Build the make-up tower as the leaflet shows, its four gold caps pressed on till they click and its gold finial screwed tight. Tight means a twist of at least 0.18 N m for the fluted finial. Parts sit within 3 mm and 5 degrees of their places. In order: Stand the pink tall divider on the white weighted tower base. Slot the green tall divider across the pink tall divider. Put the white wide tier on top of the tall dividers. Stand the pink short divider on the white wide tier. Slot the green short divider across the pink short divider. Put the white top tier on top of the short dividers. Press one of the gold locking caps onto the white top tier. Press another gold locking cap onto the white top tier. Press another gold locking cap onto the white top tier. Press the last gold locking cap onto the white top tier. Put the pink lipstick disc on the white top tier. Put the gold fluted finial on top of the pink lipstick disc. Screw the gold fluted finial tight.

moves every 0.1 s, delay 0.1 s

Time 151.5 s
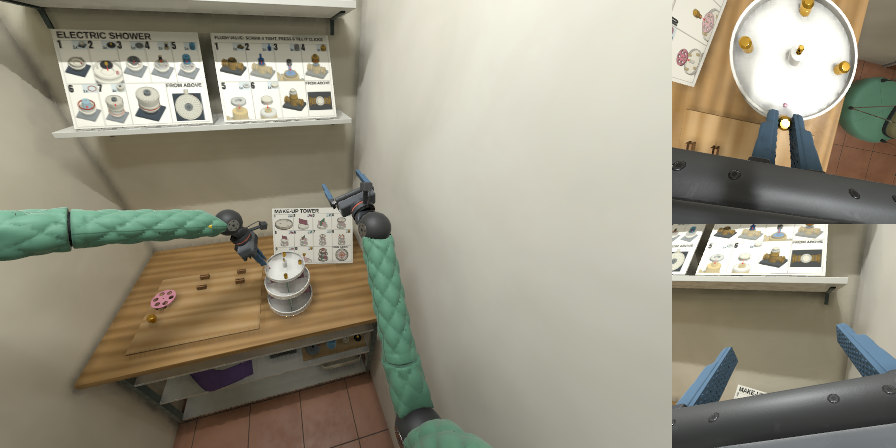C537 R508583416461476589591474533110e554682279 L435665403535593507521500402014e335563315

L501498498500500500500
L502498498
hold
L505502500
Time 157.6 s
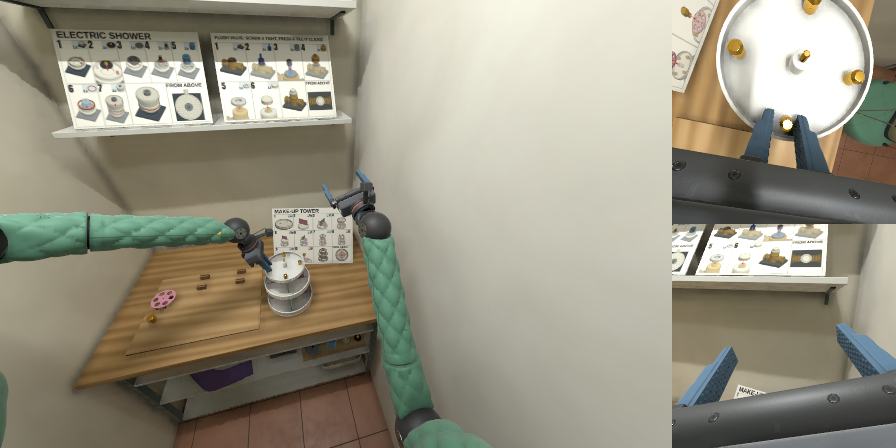C537 R508583416461476589591473533110e554682278 L439674404535593507521500402023e339566319

L498473498500499500540e499492499
L483478499500494500540e492492490
L465490499500490501540e487496483
L454505497500487501540
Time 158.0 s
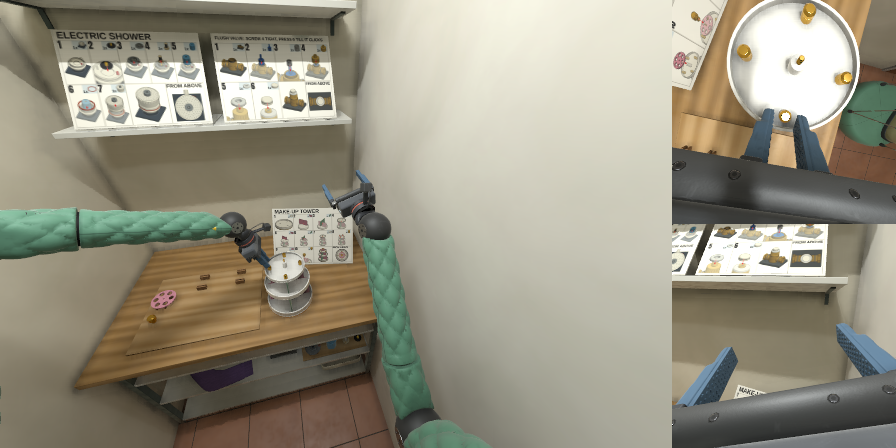C537 R508584416461476589591474533110e554683278 L435667404535593509525500403023e336563315

L451514498500486500540
L451518498500486500540
L451518498500486500540e490507483
L451517498500486500540e491505484
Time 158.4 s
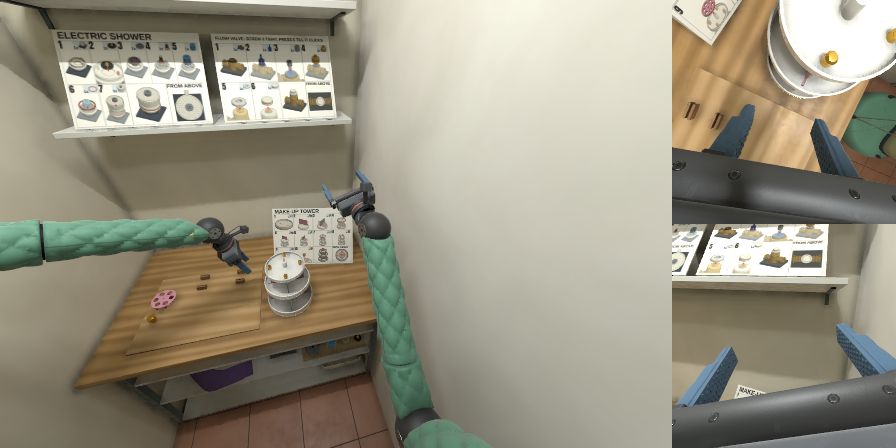C537 R508583416461476589591473533110e554683279 L415672404532593515544499410063e328565305

L450517498500486501540e492505485
L451517497501486501524e493507486
L450518497501486501500e494507487
L449518497500486500500e496507491
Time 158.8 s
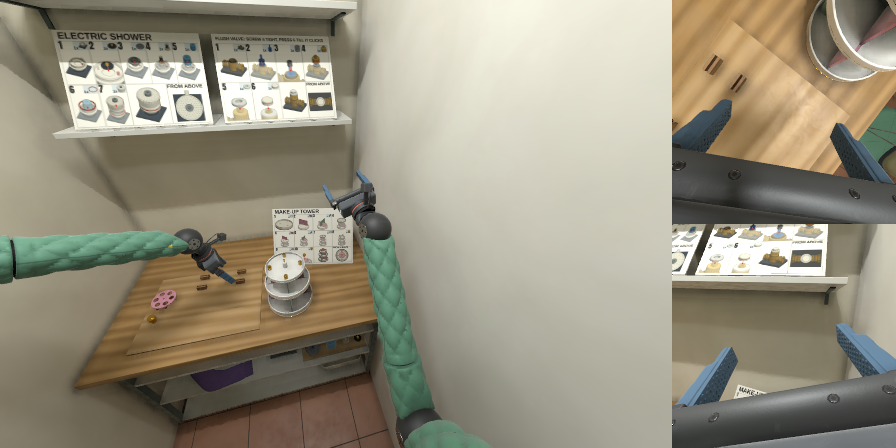C537 R509584416461476589591474533110e555683278 L393681404528593522562499421110e323566295

L451517497500486500500e497505493
L450517498500485501500e498506495
L450517498500486501500e499506496
L450517497500486501500e500507499
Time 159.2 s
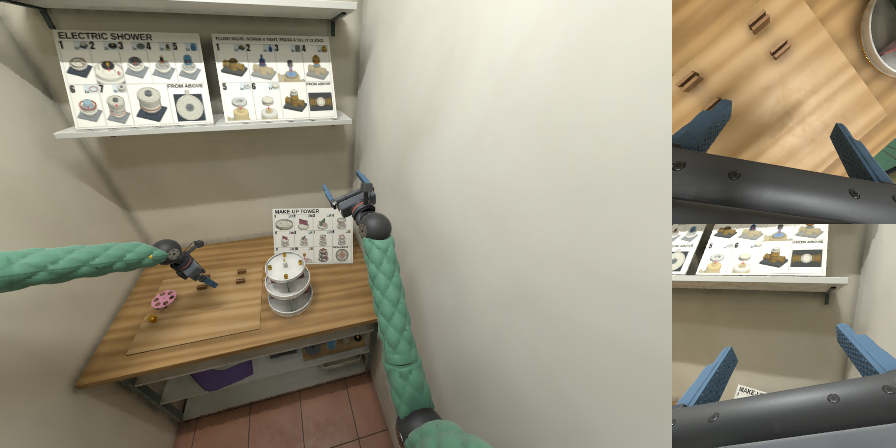C537 R509583417461476589591473533110e555683279 L371689404523593527577499436110e320568289

L451517497501486500500e501506501
L450517497501486500500
L449517497500486501500
L450517497500486501500
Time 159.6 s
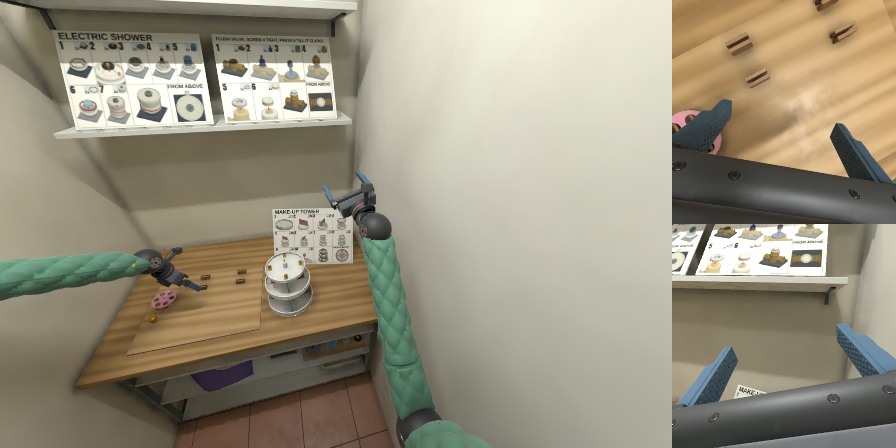C537 R509584417461476589591473533110e555683278 L346699404516593532590499456110e319571285

L450517497500485501500
L451516497500486501500
L452516497500486501500
L459514497501488501500
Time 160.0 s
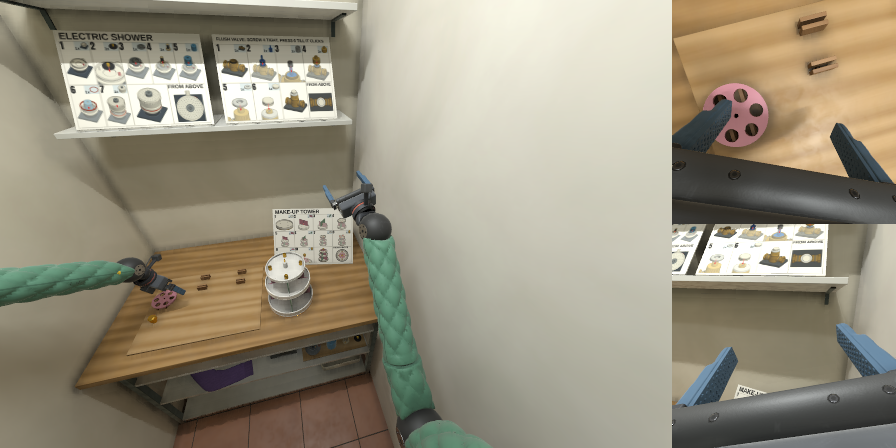C537 R509584417461476589591473533110e555683278 L324707403509594534597499476110e320575286

L468510497501491500500e507512513
L483503497500495500500e506509512
L496498499500498501500e505507510
L501497499e505506510
